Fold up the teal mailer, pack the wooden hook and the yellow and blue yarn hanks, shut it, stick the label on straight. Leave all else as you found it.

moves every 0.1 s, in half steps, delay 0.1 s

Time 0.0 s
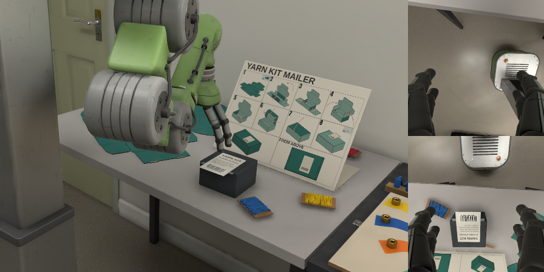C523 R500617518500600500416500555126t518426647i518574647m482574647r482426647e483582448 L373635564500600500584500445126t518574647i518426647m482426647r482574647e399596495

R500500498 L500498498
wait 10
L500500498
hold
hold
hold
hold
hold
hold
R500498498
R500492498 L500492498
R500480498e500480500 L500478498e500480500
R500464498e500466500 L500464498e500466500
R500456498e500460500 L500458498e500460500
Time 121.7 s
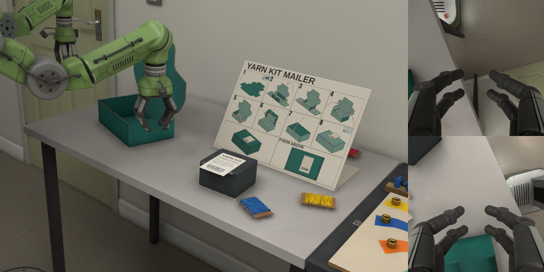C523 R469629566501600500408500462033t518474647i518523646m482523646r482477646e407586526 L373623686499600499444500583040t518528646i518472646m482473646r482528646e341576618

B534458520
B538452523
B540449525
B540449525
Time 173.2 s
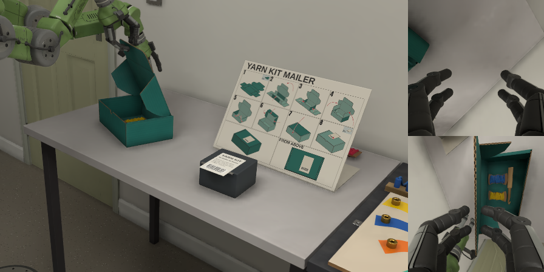C523 R440587630540588526426548452020t519482646i518517646m482517646r482483646e390575554 L454629685533591523506474596079t518548647i518452647m482452647r482547647e368572629

R463524475510500484500
R453532469512500482500
R453536467513500480500
R455540469513500480500t499500500
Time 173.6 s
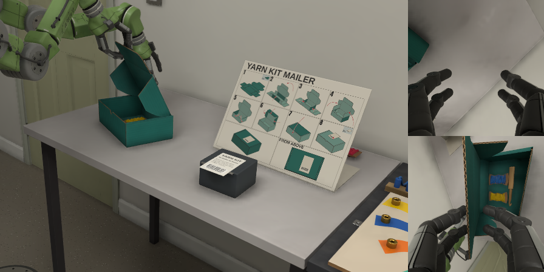C523 R434592626549581531432558456023t519480647i518519647m482519646r482480647e384583545 L454629685533591523506474596079t518548647i518452647m482452647r482547647e368572629

R459544471513500480500
R463546473512500482500t499503499
R469540479510500484500r500504499
R476532483508500488500t500504499r500505499
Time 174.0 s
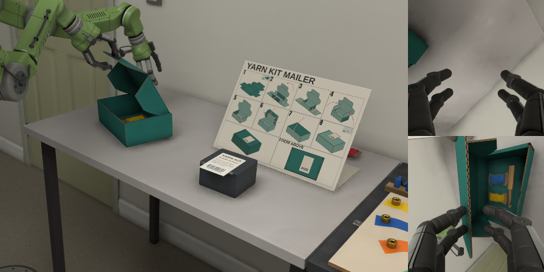C523 R427598621559571539440571462025t518478647i518519647m482520646r482478647e377592529 L454629685533591523506474596079t518548647i518452647m482452647r482547647e368572629

R486520490504500494500
Rt501504499r500505499
hold
R500504498t500504499r500505499
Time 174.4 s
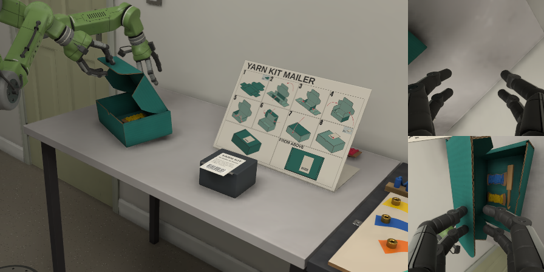C523 R423603619564564542446577465024t518479647i518519647m482520646r482479647e375594523 L454629685533591523506474596079t518548647i518452647m482452647r482547647e368572629

Rt500504499
hold
hold
R506506502512504482500t500501500i500495500m500495500r500501500
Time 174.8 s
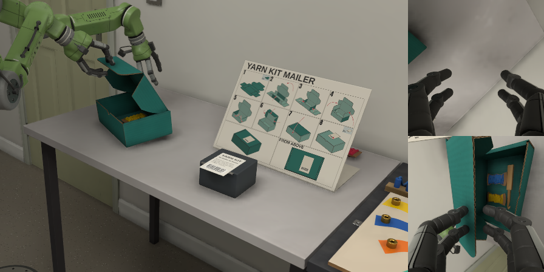C523 R423603619564564542446577465023t518481646i518519647m482520646r482480647e375594523 L454629685533591523506474596079t518548647i518452647m482452647r482547647e368572629

R514506508525506461500t500499500
R512508508531504451500i500495500m500495500
R506508504531502451500i500494500m500495500r500501500 L500498496
R502510502527500457500i500495500m500495500 L506504488500502500500
